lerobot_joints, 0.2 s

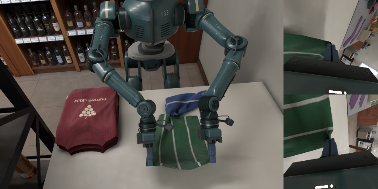R joints 88 8 -107 55 -126 48 -22, 726 -62 910, 72 0 -69, 69 0 72, 3. L joints 86 25 -103 64 -127 44 150, 730 174 910, 73 -1 -69, 69 0 73, 2. Torso joints 373. Base. Camera 1081 -65 1678, -68 -1 -73, 5 100 -6
{"right_j1.pos": 87.7, "right_j2.pos": 8.3, "right_j3.pos": -106.6, "right_j4.pos": 54.7, "right_j5.pos": -125.9, "right_j6.pos": 48.3, "right_j7.pos": -22.1, "right_grip.pos": 2, "left_j1.pos": 86.3, "left_j2.pos": 24.8, "left_j3.pos": -102.6, "left_j4.pos": 63.5, "left_j5.pos": -127.3, "left_j6.pos": 43.8, "left_j7.pos": 150.4, "left_grip.pos": 2, "t1.pos": 372.8, "forward.pos": 0.0, "left.pos": 0.0, "turn_left.pos": 0.0}

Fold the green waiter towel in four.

{"right_j1.pos": 84.2, "right_j2.pos": 4.3, "right_j3.pos": -106.5, "right_j4.pos": 44.9, "right_j5.pos": -125.6, "right_j6.pos": 43.3, "right_j7.pos": -25.2, "right_grip.pos": 0, "left_j1.pos": 83.4, "left_j2.pos": 20.8, "left_j3.pos": -102.4, "left_j4.pos": 55.1, "left_j5.pos": -127.2, "left_j6.pos": 39.7, "left_j7.pos": 147.8, "left_grip.pos": 0, "t1.pos": 372.8, "forward.pos": -0.1, "left.pos": 0.1, "turn_left.pos": 0.0}
